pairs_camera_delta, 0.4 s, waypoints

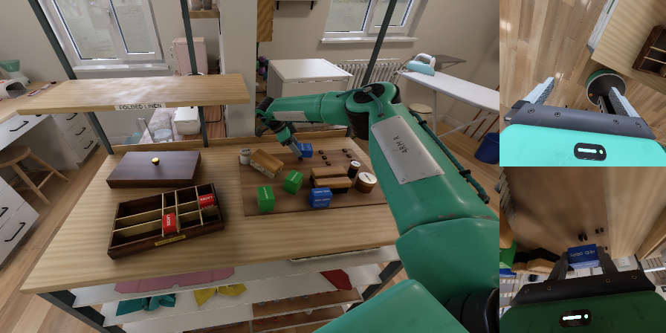R 194 -71 838, 63 64 44, 9 -63 77, 55. L -581 105 303, 0 77 63, 92 -24 30, 110. Base. Head -23 39. Camera 542, 0 -77 -63

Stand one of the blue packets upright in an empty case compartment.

R: position x=+3 y=-18 z=-33 rotation rx=+3.5 ry=-2.9 rz=+1.3 grip=-8 | L: position x=+0 y=+0 z=+0 | base forward=+0 left=+0 turn_left=+0.0
